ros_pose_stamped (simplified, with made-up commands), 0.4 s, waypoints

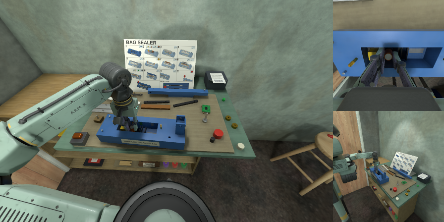R 577 136 69, 0 0 -100, -14 -99 0, 19. Base. Camera 236 -3 520, 69 -2 -73, -4 -100 0
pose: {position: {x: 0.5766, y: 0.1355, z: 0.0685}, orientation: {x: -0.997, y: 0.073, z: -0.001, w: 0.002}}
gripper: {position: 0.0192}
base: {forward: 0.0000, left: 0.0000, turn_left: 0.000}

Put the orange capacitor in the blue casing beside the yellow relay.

pose: {position: {x: 0.5765, y: 0.1355, z: 0.0686}, orientation: {x: -0.997, y: 0.073, z: -0.001, w: 0.002}}
gripper: {position: 0.0343}
base: {forward: -0.0002, left: 0.0001, turn_left: 0.000}
